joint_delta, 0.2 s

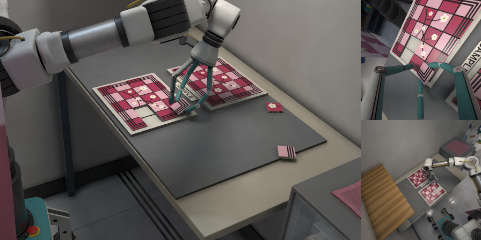R joints 120 14 -119 80 134 -92 42, 565 -68 54, -46 -10 -88, 86 18 -47, 50, tips 0 -30 199, 28 14 199, -29 15 199. Torso joints 214. Base. Camera 87 -1282 922, 30 76 -58, 94 -33 6

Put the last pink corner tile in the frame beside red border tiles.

R493498500500494505498486t500500500i495499499m505499499 B500500500
